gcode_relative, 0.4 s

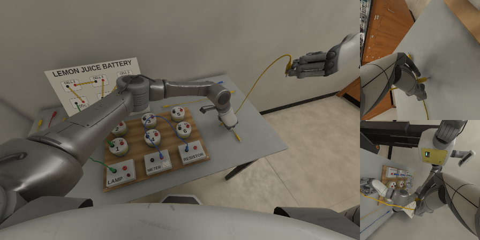R 513 -330 377, 49 70 -53, -82 57 0, 0, tips 18 40 122, 19 61 124, 7 47 72, -11 45 64. L 547 -227 23, 49 -14 -86, 73 61 31, 12, tips 16 -31 122, 18 -71 124, 7 -47 80, -11 -43 71. Base. Camera 129 -1 616, 59 2 -81, 4 -100 0

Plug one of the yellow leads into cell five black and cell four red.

T1 M100 (thumb) 0.0 0.1 -0.9
T2 G91 G1 X1.1 Y0.0 Z-2.1 A0.0 B0.0 C0.0 S11.1
